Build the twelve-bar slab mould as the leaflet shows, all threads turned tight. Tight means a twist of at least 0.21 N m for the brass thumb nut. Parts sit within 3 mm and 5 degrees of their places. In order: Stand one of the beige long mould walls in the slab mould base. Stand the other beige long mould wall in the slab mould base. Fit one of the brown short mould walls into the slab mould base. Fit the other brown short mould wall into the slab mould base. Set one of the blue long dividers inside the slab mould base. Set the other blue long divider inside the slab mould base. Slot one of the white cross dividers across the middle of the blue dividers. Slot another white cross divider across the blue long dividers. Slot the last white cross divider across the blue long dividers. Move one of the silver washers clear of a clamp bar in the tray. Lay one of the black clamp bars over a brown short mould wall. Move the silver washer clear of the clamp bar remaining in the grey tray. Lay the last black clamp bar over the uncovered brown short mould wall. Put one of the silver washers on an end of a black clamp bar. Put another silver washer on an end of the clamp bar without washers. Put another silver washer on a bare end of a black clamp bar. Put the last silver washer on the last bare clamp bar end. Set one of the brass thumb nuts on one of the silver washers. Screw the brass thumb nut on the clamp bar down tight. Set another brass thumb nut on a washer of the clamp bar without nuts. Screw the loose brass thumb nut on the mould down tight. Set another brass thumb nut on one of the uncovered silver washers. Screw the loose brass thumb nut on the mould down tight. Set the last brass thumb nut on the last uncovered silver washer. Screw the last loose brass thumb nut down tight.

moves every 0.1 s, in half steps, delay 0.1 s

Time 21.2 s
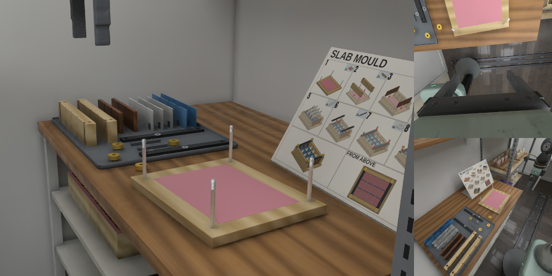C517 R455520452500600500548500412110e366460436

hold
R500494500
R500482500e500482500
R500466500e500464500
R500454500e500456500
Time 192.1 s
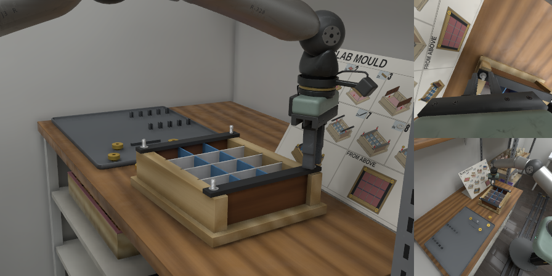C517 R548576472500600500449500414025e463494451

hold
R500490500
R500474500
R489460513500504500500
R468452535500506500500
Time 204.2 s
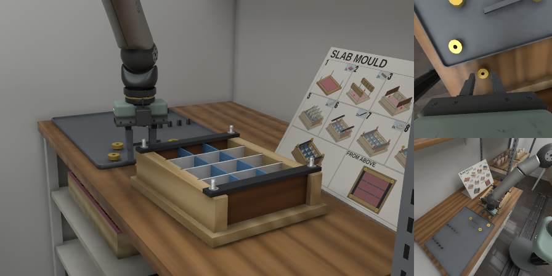C517 R465593523500600500595500530036e444468464

R499524502
R500518500
hold
R500502500
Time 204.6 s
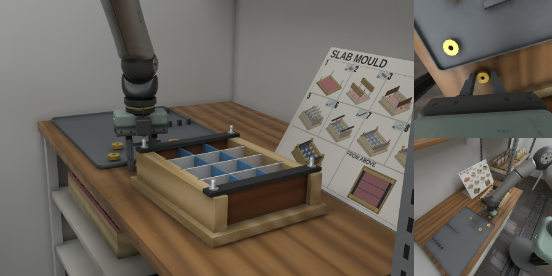C517 R465598523500600500595500530036e446471466

R500500500501500498464
hold
hold
hold
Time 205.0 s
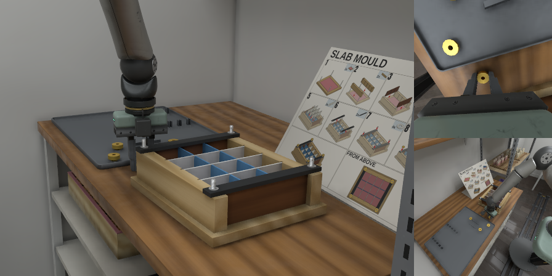C517 R465598523501600500595499530025e446471466

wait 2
R500484500
R500464500
R501438498500498500500
R502416494499492502500
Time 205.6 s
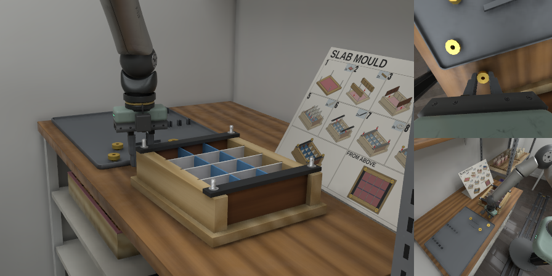C517 R465593523501600500595499530025e443467463

R501406487499478502500
R502410477500462500500
R505428465500440500500e488472436
R506448455499422502500
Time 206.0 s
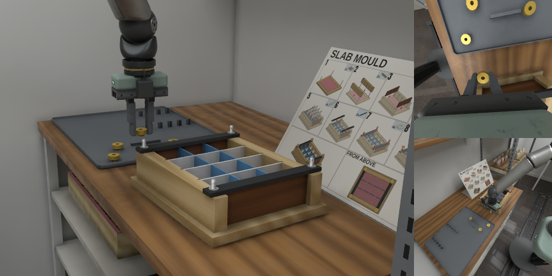C517 R465575520501600500589499545025e438459455

R510472450500416500500
R508488450500416500500
R508496452498416499500
R507500453498418499500
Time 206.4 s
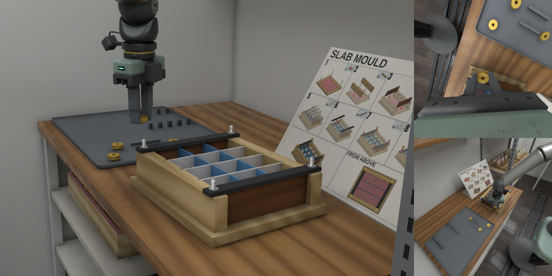C517 R467567508500600500539500592025e439457438

R506502457500428500500
R505504464500438500500e514514452
R504506472500450500500e514516463
R504510478499462502500
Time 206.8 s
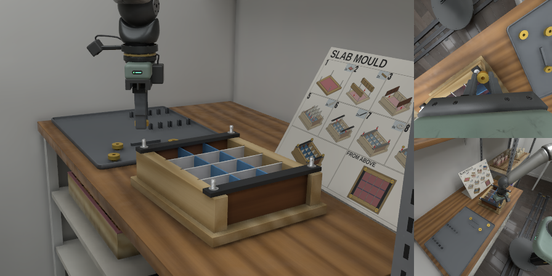C517 R468568499501600500487500599025e442459428

R503510486500476500500
R501510492500488500500
R499506497500494500500
hold
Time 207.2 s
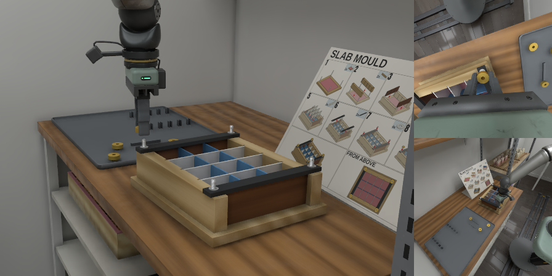C517 R469570496500600500471500596025e443461425

hold
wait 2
R504504500500488500500
R509508499500478500500
R506510500500484500500
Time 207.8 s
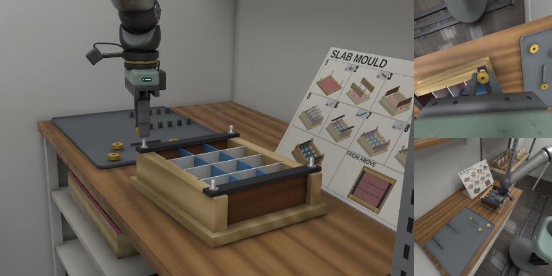C517 R469571496500600500465500594025e444463425

R502508501
R500510500
R500512500
R500516500
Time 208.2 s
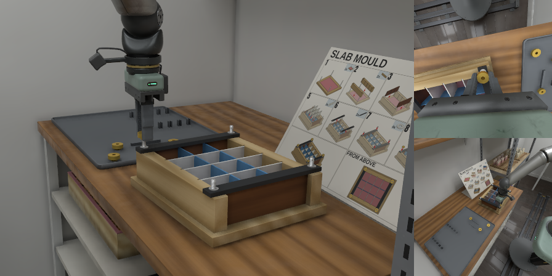C517 R470572496500600500460500592025e445463425

R500522500
hold
hold
hold
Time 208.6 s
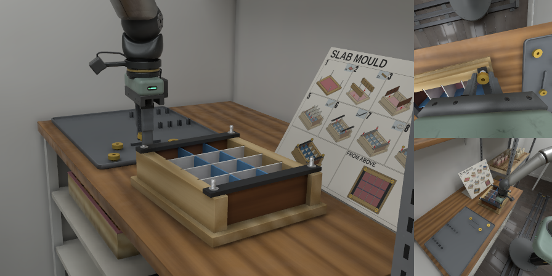C517 R470575496500600500460500592025e446465426

hold
R502500501500500500510
R502500501500500500509
hold
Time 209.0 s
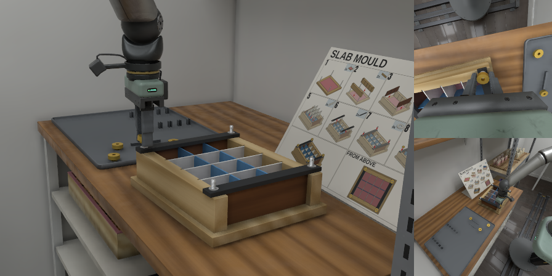C517 R470575496500600500460500592036e446465426

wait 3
R499500497
hold
R500500500
hold
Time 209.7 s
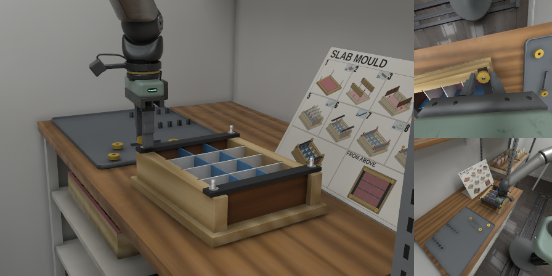C517 R470575496500600500460500592034e446465426

hold
hold
R500500500500500500466
hold
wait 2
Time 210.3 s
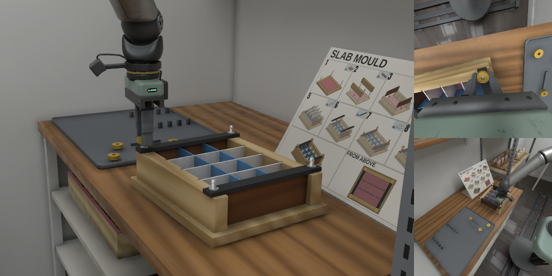C517 R470575496500600500460500592025e446465426

R500500500500526500500
R500500500500570500500
R500500500500598500500
R500500500500608500500
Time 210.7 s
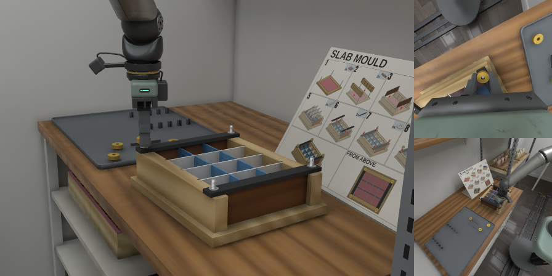C517 R470575496500600500495500600025e445462428

R500500500500608500500
R499500502500608500500e477478532
R499500502500608500500
R501500503500608500500
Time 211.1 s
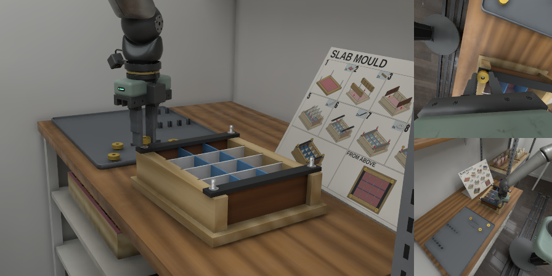C517 R470575496500600500577500564025e438455437

R501500503500610500500
R501500503501610498500
R503500503501608498500
R503500503500608500500e480490529
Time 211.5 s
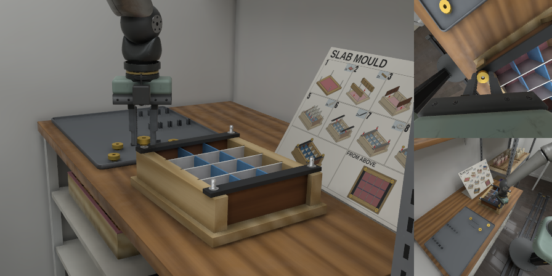C517 R469575496500600500599500485025e432451445

R503500503500608500500
R505500504501608498500
R505500504501608498500
R506500502501608498500
